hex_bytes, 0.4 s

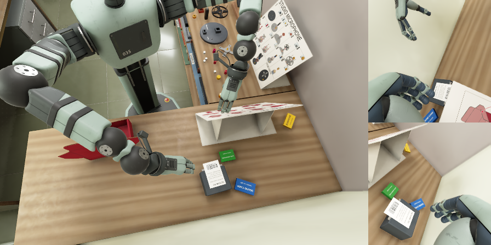R -16 631 91, 0 100 0, 100 0 0, 81, tips 13 -13 102, 17 91 104, 3 91 104, -11 92 101. L 158 624 331, 0 100 -1, 29 1 96, 50, tips 13 -8 104, 18 -71 105, 3 -71 105, -11 -71 102. Base. Camera 1754, 1 93 36, 100 -2 0

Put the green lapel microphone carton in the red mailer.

8098157FF8067FB8000008008008008008008008008008008008008007EF80F804806806800619800800800800800800800800800800800800B48AC49E4
